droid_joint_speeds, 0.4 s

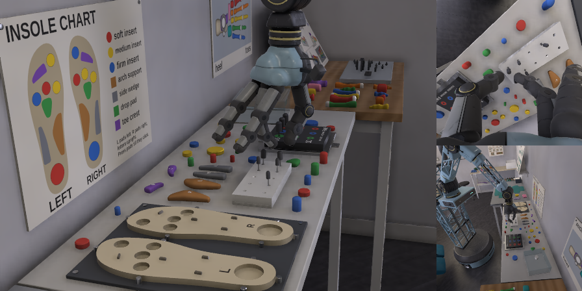R joints 17 44 18 105 -16 33 -63, 713 -31 883, 1 5 -100, 31 95 5, 19, tips 0 -23 176, 30 117 164, 0 20 178, -30 124 157. Torso joints 543. Base. Camera 154 814 1210, 61 -72 -32, -77 -64 -3

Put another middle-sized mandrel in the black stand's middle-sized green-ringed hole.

[-0.01, 0.00, 0.00, 0.00, 0.00, 0.00, 0.01, 0.88, 0.000, 0.000, 0.000, 0.000, 0.000, 0.000, 0.000, 0.000, 0.000, 0.000, 0.000, 0.000, 0.000, 0.000, 0.000, 0.000]
